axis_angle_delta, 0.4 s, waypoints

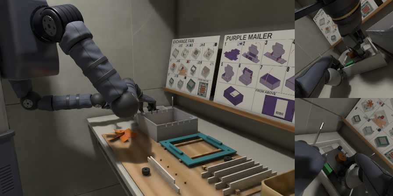R 529 -234 838, 14 -3 -99, 95 -28 14, 22, tips 15 27 124, 23 65 125, 6 62 126, -10 40 66, -21 39 60. L 524 -139 822, 47 -19 -86, -81 29 -50, 0, tips 12 -52 119, 16 -62 124, 7 -45 63, -10 -43 56, -22 -42 51. Base. Camera -427 -875 1189, 81 54 -22, 55 -83 -3

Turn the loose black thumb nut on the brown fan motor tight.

right position: 0.1 0.2 -0.2; rotation: 0.00 0.01 -1.00 47.8; gripper: 0.0; thumb: 0.5 3.7 -1.5; index: -0.2 -1.9 -0.6; middle: -0.1 -1.6 -1.0; ring: 0.0 0.1 -0.5; little: 0.0 0.0 -0.3
left position: 0.0 0.2 -0.9; rotation: 0.41 0.88 0.22 0.9; thumb: 1.2 -2.7 -1.9; index: 1.5 5.4 -4.2; ring: 0.0 0.0 0.0; little: 0.0 0.0 0.0
base: 0.0 0.0 0.0
